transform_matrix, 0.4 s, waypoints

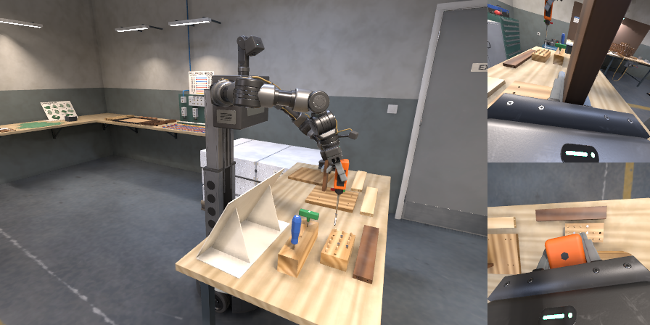R 677 -388 299, 43 8 -90, 18 -98 0, 42. L 524 84 150, -1 -100 0, -100 1 0, 17. Base. Camera 791 -1372 636, -45 84 -30, 88 47 1
right matrix: 0.885 0.182 0.428 0.677 0.163 -0.983 0.081 -0.388 0.436 -0.002 -0.900 0.299; gripper: 0.042
left matrix: 0.001 -1.000 -0.010 0.524 0.003 0.010 -1.000 0.084 1.000 0.001 0.003 0.150; gripper: 0.017
base: 0.000 0.000 0.000

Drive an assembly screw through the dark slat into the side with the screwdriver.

right matrix: 0.892 0.174 0.418 0.677 0.157 -0.985 0.074 -0.388 0.425 0.000 -0.905 0.361; gripper: 0.032
left matrix: 0.001 -1.000 -0.009 0.524 0.004 0.009 -1.000 0.084 1.000 0.001 0.004 0.150; gripper: 0.000
base: 0.001 0.000 0.000
